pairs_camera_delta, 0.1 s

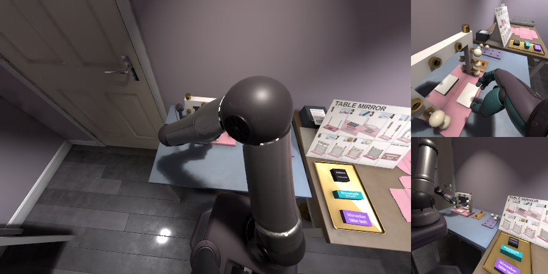R -12 -25 718, -2 -2 100, 100 0 2, 41, tips 15 19 125, 24 76 125, 6 76 125, -10 40 66, -21 39 59. Base. Camera 745, 0 -53 -85

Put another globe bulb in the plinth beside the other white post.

position x=+81 y=+10 z=-6 rotation rx=-14.8 ry=-2.8 rz=-3.6 grip=+2 thumb thumb_x=+0 thumb_y=-2 thumb_z=+0 index index_x=+0 index_y=+1 index_z=+0 middle middle_x=+0 middle_y=+1 middle_z=+0 ring ring_x=+0 ring_y=+0 ring_z=+0 little little_x=+0 little_y=+0 little_z=+0 | base forward=+0 left=+0 turn_left=+0.0
